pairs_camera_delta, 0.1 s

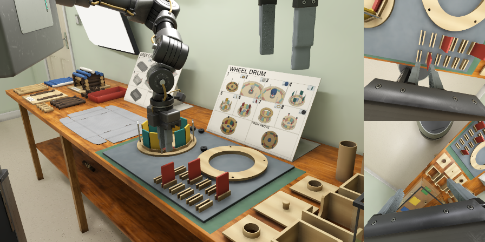R 140 -96 459, 6 93 35, -10 -35 93, 110. L -48 75 994, 6 93 35, 61 25 -76, 22. Base. Camera 552, -6 -93 -35

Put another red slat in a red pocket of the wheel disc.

R: position x=+0 y=+0 z=+0 | L: position x=+3 y=+25 z=-14 rotation rx=-0.1 ry=-1.7 rz=-0.6
